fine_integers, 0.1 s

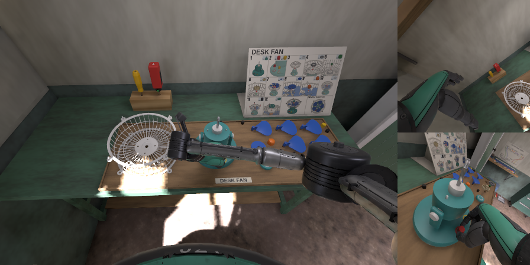R 423 -44 882, 22 2 -98, 20 -98 2, 6, tips 16 31 125, 16 60 126, 7 44 68, -10 41 60, -22 40 55. L 460 391 1487, 1 0 -100, -100 0 -1, 96, tips 15 12 123, 21 -106 124, 4 -106 125, -13 -107 122, -28 -104 102. Base. Head 0 49. Camera 88 0 1425, 64 0 -77, 0 -100 0
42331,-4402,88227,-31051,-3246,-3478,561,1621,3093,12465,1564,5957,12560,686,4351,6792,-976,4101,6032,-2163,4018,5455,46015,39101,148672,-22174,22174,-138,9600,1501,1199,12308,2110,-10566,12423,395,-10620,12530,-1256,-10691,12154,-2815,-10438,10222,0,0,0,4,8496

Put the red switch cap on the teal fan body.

42334,-4411,88233,-31049,-3243,-3476,329,1620,3142,12466,1567,5959,12562,667,4426,6750,-1054,4158,5969,-2129,4023,5464,46017,39094,148674,-22174,22173,-138,9600,1501,1199,12308,2110,-10566,12423,395,-10620,12530,-1256,-10691,12154,-2815,-10437,10222,-1,-4,0,6,8486
